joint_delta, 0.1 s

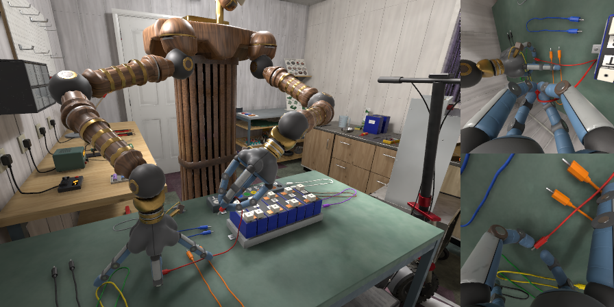R joints 76 81 -117 94 77 -64 40, 581 -553 10, 0 0 -100, 96 -28 0, 24, tips 0 -22 163, 144 0 160, 0 22 163, -146 0 158. L joints 2 68 -83 74 94 -53 4, 635 -359 197, -15 -69 -71, -59 64 -50, 6, tips 0 13 179, 12 0 180, 0 -13 180, -15 0 179. Torso joints 439. Base. Camera 1086 -664 529, -78 54 -33, 57 82 1

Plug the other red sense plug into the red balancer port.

R498492496493493504500499t500500500i503500497m500501500r500500500 L500500500499501499499494t498483490i485503491m494522487r524501484 B500500500
